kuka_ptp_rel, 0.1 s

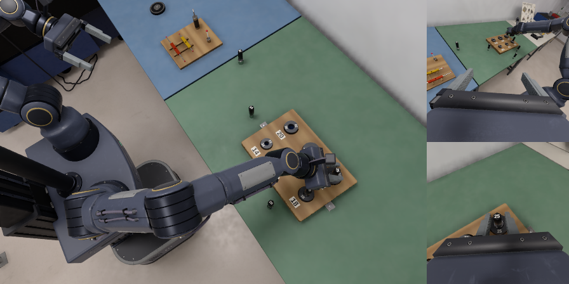R joints 23 46 8 74 86 -23 81, 697 -463 72, 67 -37 -64, -49 -87 0, 30. L joints -12 -33 -12 129 30 51 123, 308 153 311, 53 -69 -49, -70 -68 22, 110. Torso joints 496. Base. Camera 364 -525 925, 10 38 -92, 83 -53 -13

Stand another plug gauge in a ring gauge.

R: PTP_REL {A1 0.32, A2 -2.51, A3 0.99, A4 1.84, A5 2.15, A6 0.10, A7 -2.98}
R: GRIP(38.4)
